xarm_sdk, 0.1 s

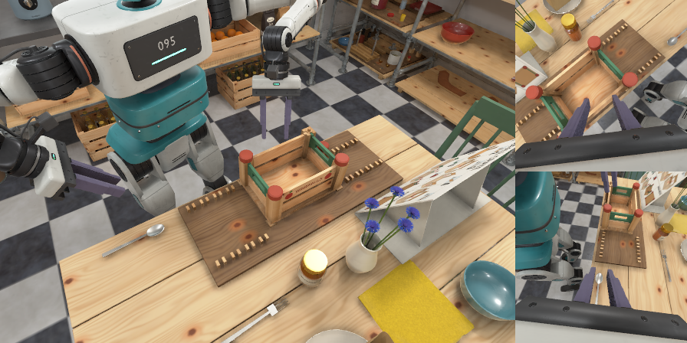R 249 -272 241, 15 56 -82, 96 -27 0, 27. L 369 161 191, 26 -25 -93, -74 -67 -3, 54. Base. Camera 774 -357 801, -43 47 -77, 73 68 1
right.set_servo_cartesian([248.8, -271.6, 240.5, -179.8, -35.2, 74.2])
right.set_gripper_position(181)
left.set_servo_cartesian([368.6, 160.9, 190.9, -178.3, -21.0, -48.4])
left.set_gripper_position(357)
base.move(0.0, 0.0, 0.0)

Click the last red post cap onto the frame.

right.set_servo_cartesian([248.8, -271.7, 240.5, -179.8, -35.1, 74.2])
left.set_servo_cartesian([382.2, 212.1, 188.9, -177.6, -26.6, -44.7])
